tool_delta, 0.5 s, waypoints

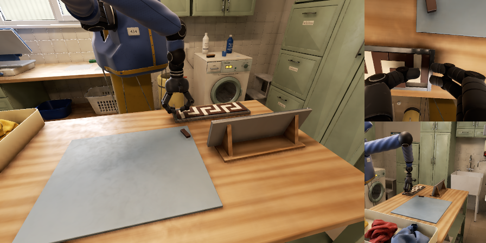R -27 388 745, 0 100 0, -98 0 -22, 19, tips 0 -22 159, 15 20 160, -15 20 160. Camera 430, -1 52 86, 100 1 0

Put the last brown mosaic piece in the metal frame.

R598500474500500483501t500500500i500500500m500500500
